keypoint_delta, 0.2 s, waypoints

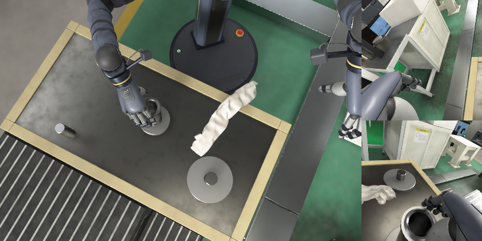R -99 921 269, 31 95 3, 22 -4 -97, 94, tips 15 -7 124, 21 103 125, 4 100 125, -13 101 122, -27 97 106. L 356 639 178, 0 100 0, -31 0 95, 96, tips 15 12 123, 21 -106 124, 4 -106 125, -13 -107 122, -28 -104 102. Camera 1093, 1 97 24, 100 -1 0

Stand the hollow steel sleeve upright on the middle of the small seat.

R490467499501500500498500499t500500500i500498500m500500500r500499500l499503499 L500500500
